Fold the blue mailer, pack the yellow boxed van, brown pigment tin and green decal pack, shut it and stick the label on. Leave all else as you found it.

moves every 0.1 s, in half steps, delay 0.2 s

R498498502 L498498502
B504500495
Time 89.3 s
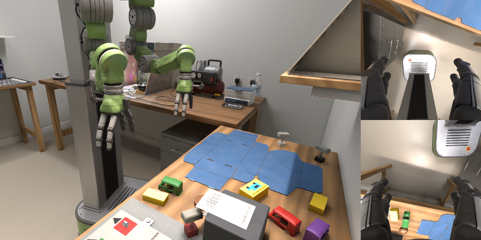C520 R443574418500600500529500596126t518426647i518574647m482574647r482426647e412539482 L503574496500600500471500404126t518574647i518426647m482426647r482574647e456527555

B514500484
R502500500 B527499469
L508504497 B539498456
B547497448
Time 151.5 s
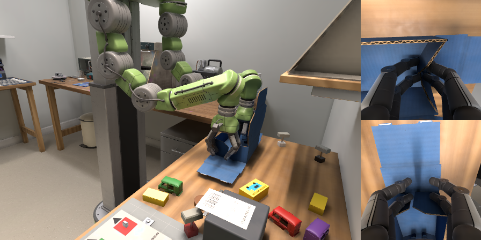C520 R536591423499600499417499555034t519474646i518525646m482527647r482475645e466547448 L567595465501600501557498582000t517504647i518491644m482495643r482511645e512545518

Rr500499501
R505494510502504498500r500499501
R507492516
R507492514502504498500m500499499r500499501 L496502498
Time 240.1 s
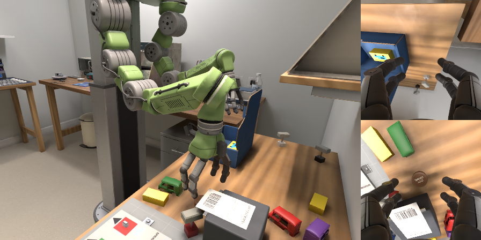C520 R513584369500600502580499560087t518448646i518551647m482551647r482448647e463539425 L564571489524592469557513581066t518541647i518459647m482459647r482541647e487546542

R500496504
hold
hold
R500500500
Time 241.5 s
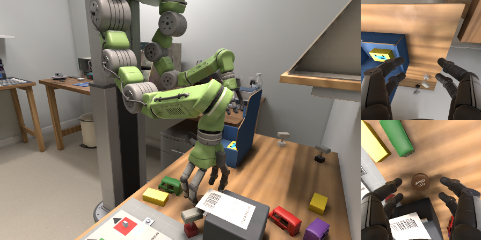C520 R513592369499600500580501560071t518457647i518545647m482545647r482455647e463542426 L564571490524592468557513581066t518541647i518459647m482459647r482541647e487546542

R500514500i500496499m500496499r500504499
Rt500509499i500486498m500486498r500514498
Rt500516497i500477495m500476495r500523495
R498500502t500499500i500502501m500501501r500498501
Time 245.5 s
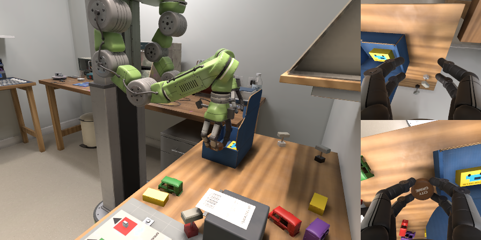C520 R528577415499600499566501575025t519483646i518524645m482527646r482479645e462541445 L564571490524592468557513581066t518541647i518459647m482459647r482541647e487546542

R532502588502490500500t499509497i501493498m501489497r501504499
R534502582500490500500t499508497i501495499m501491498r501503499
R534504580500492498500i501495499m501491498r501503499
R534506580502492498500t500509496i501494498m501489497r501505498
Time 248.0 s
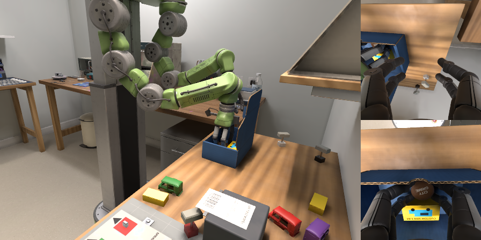C520 R543597450500600500555500583026t519483646i518525646m482527646r482479645e468549457 L564571490524592468557513581066t518541647i518459647m482459647r482541647e487546542

Ri502497499m502491497r502502499
Ri502497499m502491497r502502499
Rt499505498i501497500m501493499r501502500
Rt500502500i500499500m500497500r500501500
Rt500499500i500501500m500500501r500499500
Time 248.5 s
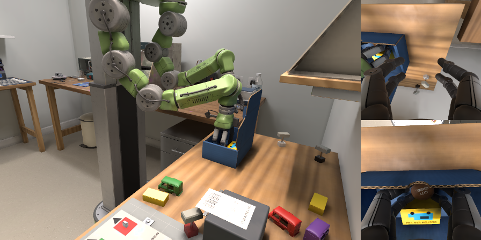C520 R543598450500600501555499583026t518483646i518525646m482528646r482478645e467550457 L564571490524592468557513581066t518541647i518459647m482459647r482541647e487546542

Rt500499500i500501500m500501500
Rt500498500i500502500m500502500r500498500
Rt500498500i500503500m500502500r500497500
Rt500494500i500505500m500505500r500495501
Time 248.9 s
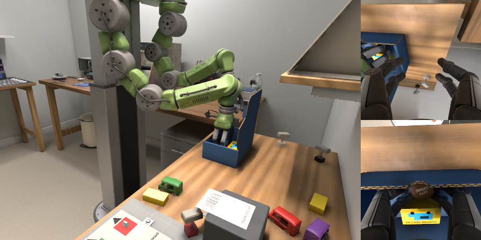C520 R543598450500600501555499583029t519481646i518526646m482529646r482477645e467550457 L564571490524592468557513581066t518541647i518459647m482459647r482541647e487546542

Rt500489500m500506500r500495501
Rt500489500i500501500m500506500r500497501
Rt500491501i500499501m500505501
Rt500497501m500500501r500499501
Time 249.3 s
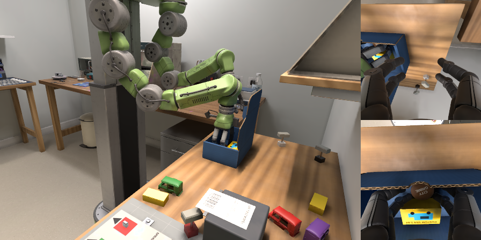C520 R543598450500600501555499583042t519473646i518531646m482533646r482472646e467550457 L564571490524592468557513581066t518541647i518459647m482459647r482541647e487546542

Rt500502501m500496501
R498494500t500503500i500499500m500495500
R496464500m500495500
R494426502m500496500
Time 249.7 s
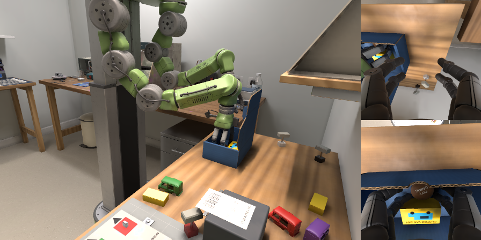C520 R543598450500600501555499583045t519469647i518530647m482534647r482471647e467550457 L564571490524592468557513581066t518541647i518459647m482459647r482541647e487546542

R494410502m500498500
R492414497500502500500
R477440464500510500500
R461470429500516500500
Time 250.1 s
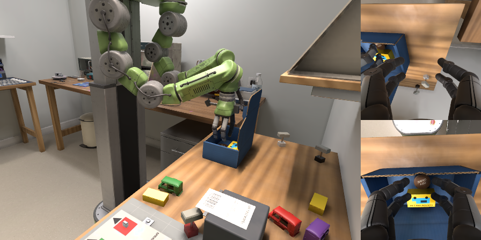C520 R542583450501600500556499583043t519470647i518529647m482529647r482471647e469546457 L564571490524592468557513581066t518541647i518459647m482459647r482541647e487546542

R454486413500520502500
R453488409500522502500
R453490409498524500500
R455492411498526500500
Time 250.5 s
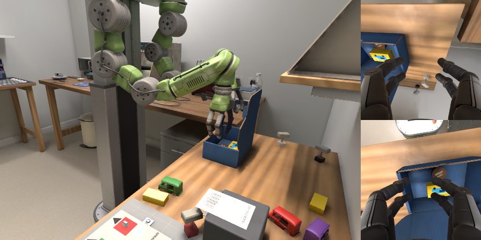C520 R534576435501600501566499576043t519470647i518529647m482529647r482471647e464542453 L564571490524592468557513581066t518541647i518459647m482459647r482541647e487546542

R457494411500528502500
R459496409500528502500
R459498409498530500500
R461498409498530500500
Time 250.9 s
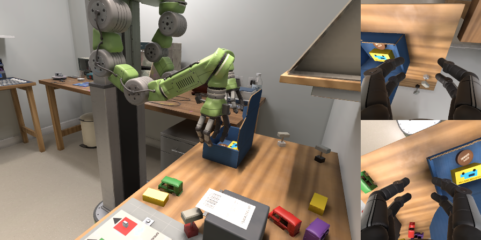C520 R524575415501600501579499561043t519470647i518529647m482529647r482471647e460541447 L564571490524592468557513581066t518541647i518459647m482459647r482541647e487546542

R461498409498530502500
R464498414498528500500
R476498448498518500500
hold
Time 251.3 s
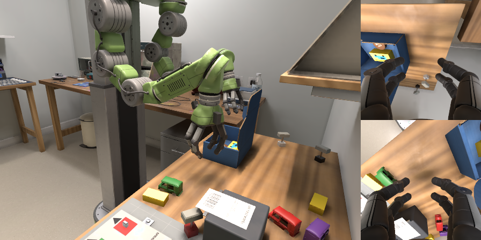C520 R515575395500600501591499541043t519470647i518529647m482529647r482471647e459540440 L564571490524592468557513581066t518541647i518459647m482459647r482541647e487546542

hold
R498498504
hold
hold
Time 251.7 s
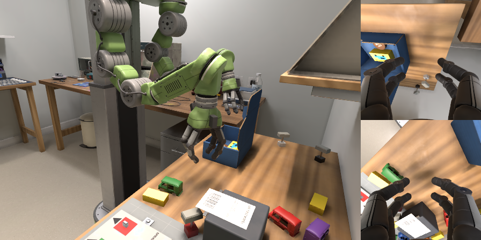C520 R513575390500600500593500536043t519470647i518529647m482529647r482471647e459540437 L564571490524592468557513581066t518541647i518459647m482459647r482541647e487546542

R500498502
hold
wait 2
L498498504 B500499500
L500500506 B501498500
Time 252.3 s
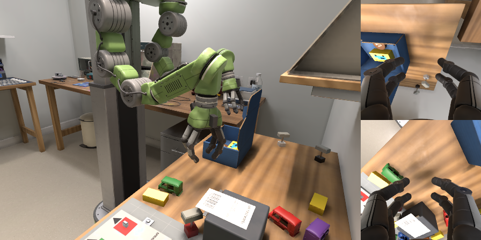C520 R513575390500600500593500536043t519470647i518529647m482529647r482471647e459540437 L564571490524592468557513581066t518541647i518459647m482459647r482541647e487546542

L501500508 B502496500
L501498512 B502494500
L501498514 B503493500
R498500500 L499498516 B504492500
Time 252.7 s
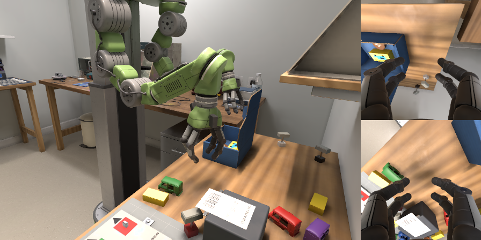C520 R513574389500600500593500536043t519470647i518529647m482529647r482471647e459540436 L564571490524592468557513581066t518541647i518459647m482459647r482541647e487546541

L501498520 B504491500
L504500524 B504489500
L502500528 B505488500
L502498528 B505487500
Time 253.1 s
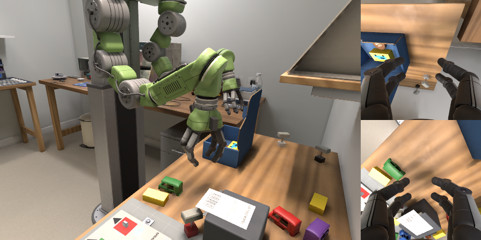C520 R513575385500600500593500536043t519470647i518529647m482529647r482471647e458540433 L564571490524592468557513581066t518541647i518459647m482459647r482541647e485546538

L504498528 B505487500
L504498530 B506486500
L504500532 B506485500
L504500532 B506485500
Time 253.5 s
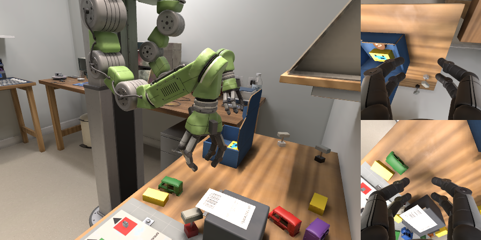C520 R511575379500600500593500536043t519470647i518529647m482529647r482471647e457540427 L564571490524592468557513581066t518541647i518459647m482459647r482541647e483545533

L502498532 B506485500
L502498532 B506485500
L504500532 B506485500
L504500532 B506486500
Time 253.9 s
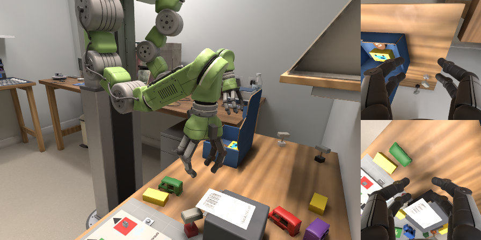C520 R510575372500600500593500536043t519470647i518529647m482529647r482471647e455540420 L564570490524592468557513581066t518541647i518459647m482459647r482541647e481545526

L504500530 B506487500
L504500528 B506487500
L504498526 B505488500
L502498524 B504489500
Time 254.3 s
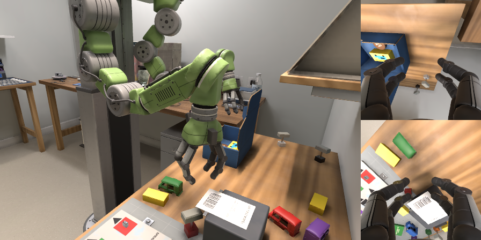C520 R509575365500600500593500536043t519470647i518529647m482529647r482471647e454540413 L564571489524592468557513581066t518541647i518459647m482459647r482541647e479545519

L502498522 B504490500
L501500520 B504491500
L501500516 B503493500
L501500514 B502494500
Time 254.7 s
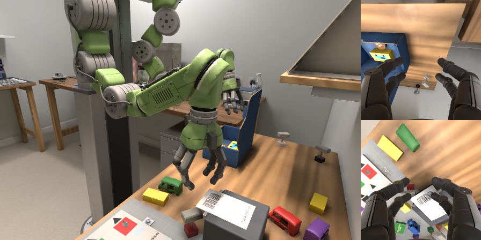C520 R508575360500600500593500536043t519470647i518529647m482529647r482471647e453540408 L564570489524592468557513581066t518541647i518459647m482459647r482541647e478544513

L501500512 B502496500
L501498508 B501498500
hold
hold
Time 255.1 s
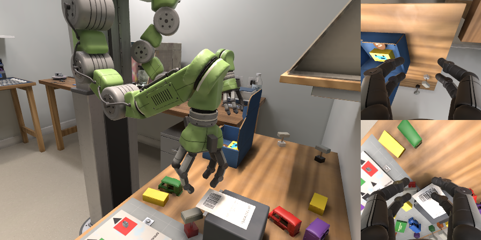C520 R507575358500600500593500536043t519470647i518529647m482529647r482471647e453540405 L564571489524592468557513581066t518541647i518459647m482459647r482541647e478544510

hold
hold
hold
R499500456500506500500t500498500i500502500m500502500r500498500e512490475
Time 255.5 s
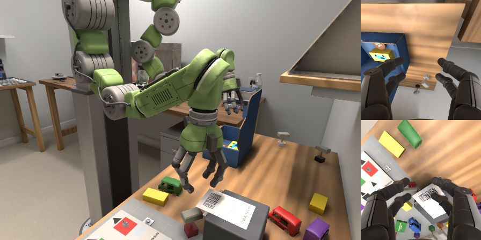C520 R507575358500600500593500536043t519470647i518529647m482529647r482471647e453540405 L564571489524592468557513581066t518541647i518459647m482459647r482541647e478544510

R500502412500514500500t500493500i500508500m500508500r500492500e524476448
R500502394500518500500t500487500i500513500m500513500r500487500e526468438
R498502394500516498500t500489500i500512500m500512500r500488500
R498500396498516498500
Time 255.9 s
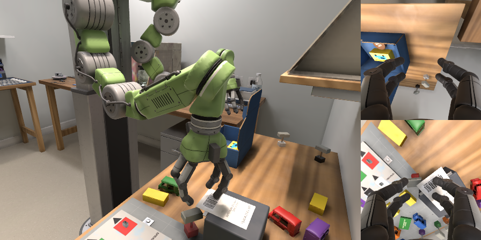C520 R507575346500600500595500530052t519466647i518534647m482534647r482467647e455537399 L564570489524592468557513581066t518541647i518459647m482459647r482541647e478544510

R499498398498516498500
R498498396498518498500t500499500
R498500396498518500500
R501502398498516500500
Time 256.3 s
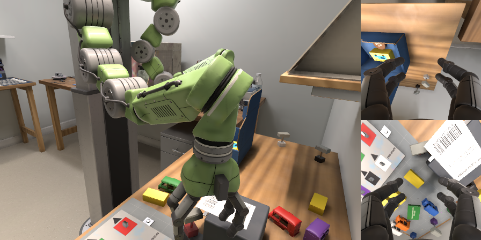C520 R507576323500600501598500518070t519457647i518543647m482543647r482457647e461531384 L564570489524592468557513581066t518541647i518459647m482459647r482541647e478544510

R499504404498514498500
R499506430496512498500
R499506458496508498500
R498506470498506498500
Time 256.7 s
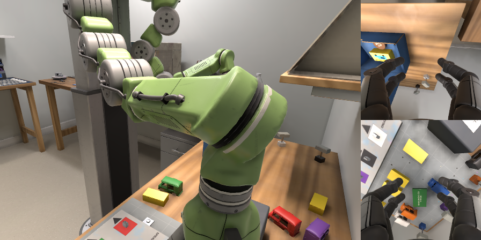C520 R506577301499600501600501507070t519457647i518543647m482543647r482457647e465518367 L564571489524592468557513581066t518541647i518459647m482459647r482541647e478544510

R500504470498504498500
R502504470498504500500
R499502480498504498500
R498498494e503470490
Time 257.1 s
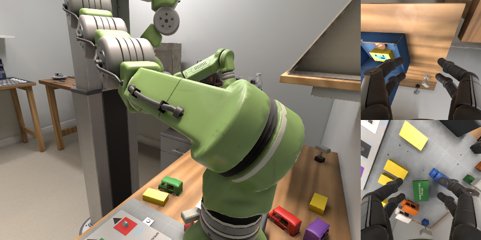C520 R506579294500600501600500503070t519457647i518543647m482543647r482457647e467508360 L564570489524592468557513581066t518541647i518459647m482459647r482541647e478544510

hold
hold
hold
hold
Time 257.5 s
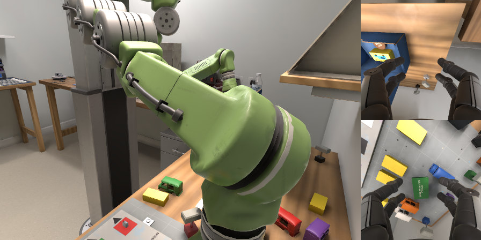C520 R506580292501600500600499501070t519457647i518543647m482543647r482457647e468497356 L564570489524592468557513581066t518541647i518459647m482459647r482541647e478544510

R500500496492500501500
R500502496486500501500
R498502498482500499500
R496502496480498497500
R499502490474498498500
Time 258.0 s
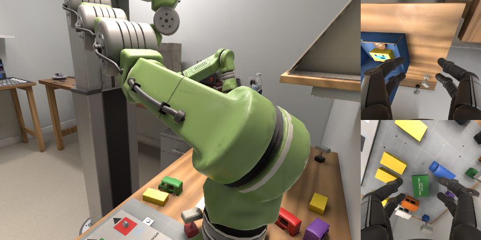C520 R507580290500600495600500501070t519457647i518543647m482543647r482457647e467504359 L564570489524592469557513581066t518541647i518459647m482459647r482541647e478544510

R499506488468498500500
R499508484464498501500
R499512484466498498500
R501526486474498498500
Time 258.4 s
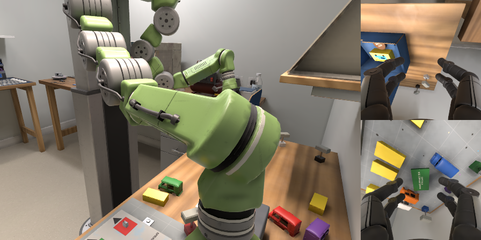C520 R506581287501597476600500503070t519457647i518543647m482543647r482457647e464520368 L564570489524592469557513581066t518541647i518459647m482459647r482541647e478544510

R501540484482498499500e497512512 Le502502500
R499550486
R499552490
R499542492
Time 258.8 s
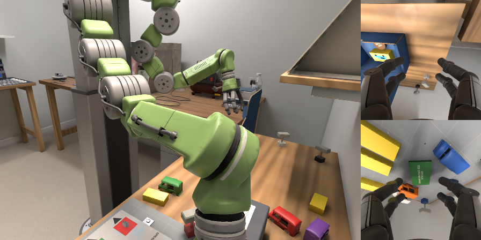C520 R506587283501590457600500504070t519457647i518543647m482543647r482457647e463528374 L564570489524592468557513581066t518541647i518459647m482459647r482541647e478544510

R498528496
R498514500
hold
hold
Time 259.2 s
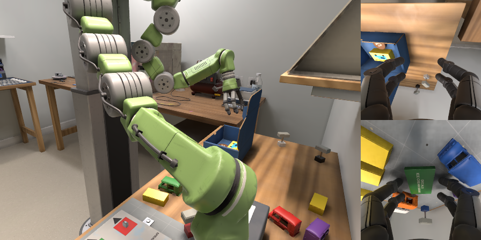C520 R506597280501590457600501504071t519457647i518543647m482543647r482457647e464526371 L564570489524592469557513581066t518541647i518459647m482459647r482541647e478544510

hold
Rt500503500i500496500m500497500r500503500
Rt500505500i500495500m500495500r500505500
Ri500495500r500505500
Rt500505500m500495500r500505500
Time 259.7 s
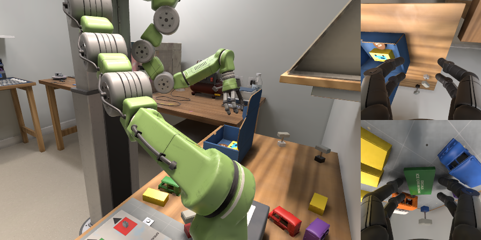C520 R507597280502590457600500504068t519458647i518542646m482542647r482458647e464526371 L564571489524592468557513581066t518541647i518459647m482459647r482541647e478544510

Rt500505500i500495501m500495500r500505500
Rt500505500m500495500r500505500
Rt500505500i500495500m500495500r500505500
Rt500505500i500495500m500495500r500505500
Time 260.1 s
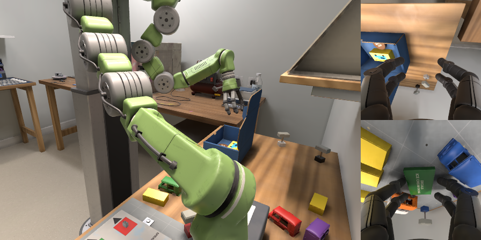C520 R507597280502590456600500504060t519464647i518540647m482536647r482464647e464526371 L564570489524592468557513581066t518541647i518459647m482459647r482541647e478544510

Rt500506500i500495500m500495500r500505500
Rt500506500i500495500m500495500r500505500
Rt500501500i500499500m500494500r500505500
Rm500494500r500505500
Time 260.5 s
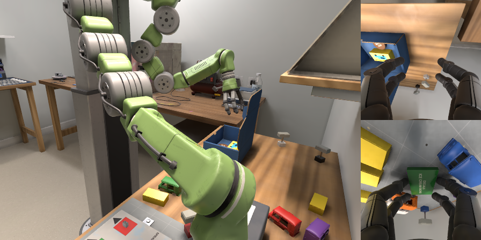C520 R507597280502590456600500504053t518469647i518538647m482530647r482470647e464526371 L564570489524592468557513581066t518541647i518459647m482459647r482541647e478544510

Rm500494500r500505500
Ri500499500m500494500r500505500
Rm500494500r500505500
Rm500494500r500505500
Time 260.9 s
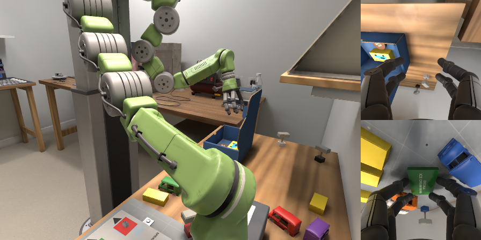C520 R507597280502590456600500504053t518470647i518538647m482524647r482476647e464526371 L564570489524592468557513581066t518541647i518459647m482459647r482541647e478544510

Rm500494500r500505500
Rm500494500r500505500
Rm500494500r500505500
Rm500494500r500505500
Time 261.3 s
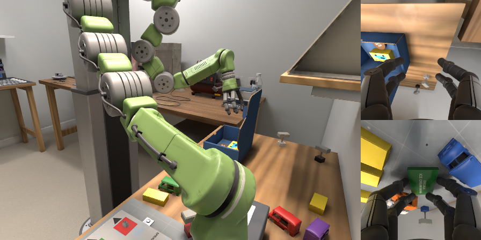C520 R507597280502590456600500504053t518470647i518539646m482516647r482482647e464526371 L564570489524592468557513581066t518541647i518459647m482459647r482541647e478544510

Rm500494500r500505500
Rm500494500r500505500
Rm500494500r500505500
Rr500506499
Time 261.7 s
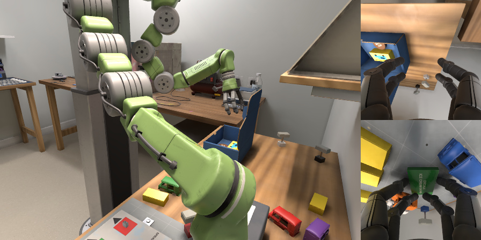C520 R507597280502590456600500504053t518470647i518539646m482510647r482488647e464526371 L564570489524592468557513581066t518541647i518459647m482459647r482541647e478544510

Rr500506499
Rt500503499i500497500m500496498r500502499
Rt500507498i500492499m500491495r500507496
Rt500510497i500486498m500486493r500511494
Rt500510498i500484498m500486493r500513494
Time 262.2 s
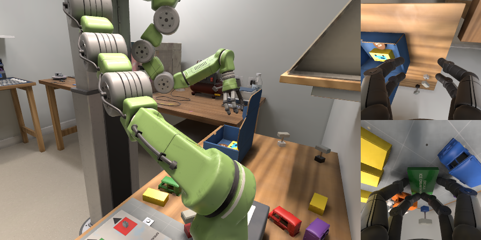C520 R507597280502590456600500504053t518470647i518539646m482506647r482492647e464526371 L564570489524592468557513581066t518541647i518459647m482459647r482541647e478544510

hold
Ri500485498
hold
hold
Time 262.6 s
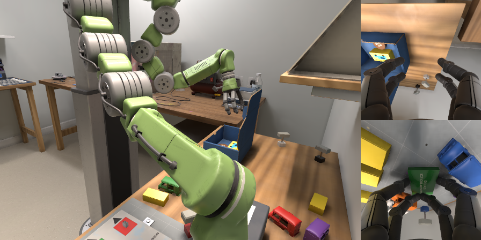C520 R507597280502590456600500504050t518472646i518538646m482504646r482493646e464526371 L564570489524592468557513581066t518541647i518459647m482459647r482541647e478544510

R497476508e495526510 Le506510500
R495450514e491530519
R497436516t500508498i500487498m500488494r500511495e495512514 Le502502500
R499432516t500509498i500485498m500487494r500512495
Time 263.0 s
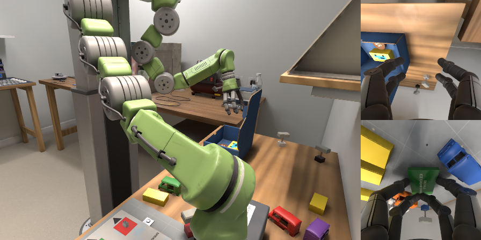C520 R506594281502590457600500504049t518472647i518537646m482504646r482493646e463528372 L564571489524592469557513581066t518541647i518459647m482459647r482541647e479545510

R496436528500498500500
R495438544500494500500
R493450569500488500500i500486498
R493462591500484502500
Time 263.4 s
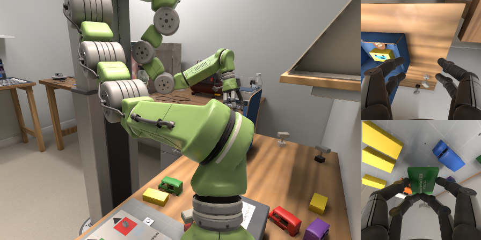C520 R506580286503590456600500506049t518472647i518537646m482504646r482493646e461531376 L564570489524592469557513581066t518541647i518459647m482459647r482541647e479545510

R491472603500482502500
R492474605500482500500
R496482607502482500500
R498488606502482502500
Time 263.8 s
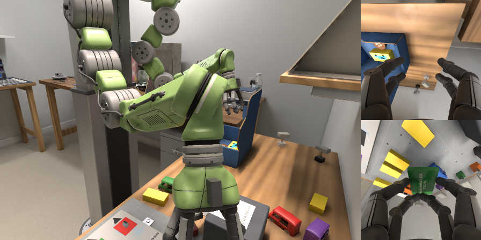C520 R505572306508590456598500518049t518472647i518537646m482504646r482493646e456540389 L564570489524592469557513581066t518541647i518459647m482459647r482541647e479545510

R502492606502482502500
R504496608502484500500
R504498608502484500500
R504498608502484502500
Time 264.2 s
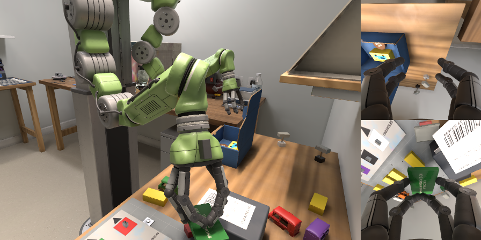C520 R506570329513590458595500531049t518472647i518537646m482504646r482493646e449546403 L564571489524592469557513581066t518541647i518459647m482459647r482541647e479545510

R504496606500484502500
R503498598500484500500
R500498562502490500500
R500500522
